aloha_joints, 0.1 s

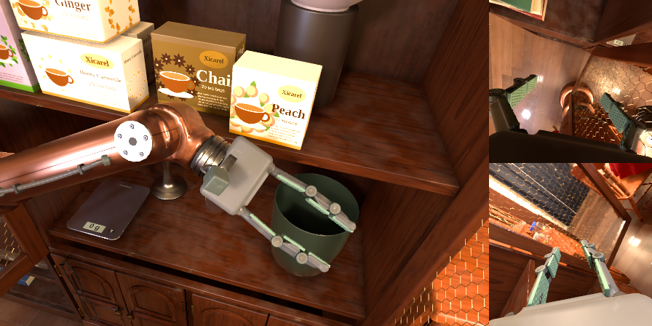R joints 121 -9 82 108 48 51 68, 588 -597 438, -19 -92 -34, -71 37 -60, 52. L joints 135 78 -78 87 -62 115 -135, 561 249 449, 0 0 -100, 0 -100 0, 138. Torso joints 125. Camera 292 -523 798, 75 13 -65, 24 -97 8
[2.356, 1.361, -1.365, 1.513, -1.082, 2.011, -2.365, 1.00, 2.119, -0.153, 1.436, 1.889, 0.839, 0.882, 1.183, 0.38, 0.125]

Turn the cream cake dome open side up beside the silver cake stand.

[2.356, 1.361, -1.365, 1.513, -1.082, 2.011, -2.365, 1.00, 1.932, -0.225, 1.380, 1.941, 0.786, 0.668, 1.202, 0.38, 0.125]
